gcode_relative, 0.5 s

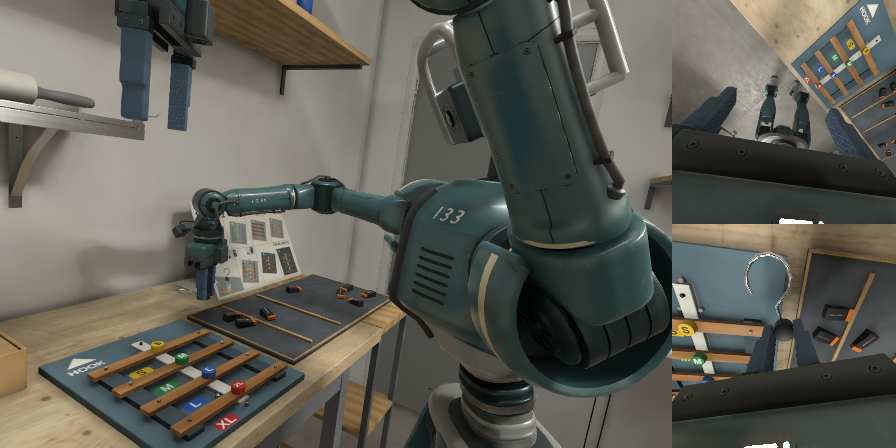R 502 -341 100, -3 0 -100, -26 -96 1, 23. L 468 112 455, 0 0 -100, 0 -100 0, 110. Base. Camera 317 542 425, -11 -98 -15, -99 9 13

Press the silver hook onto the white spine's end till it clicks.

T1 G91 G1 X80.4 Y109.0 Z-18.6 A-0.4 B-0.5 C-17.3 S13.5
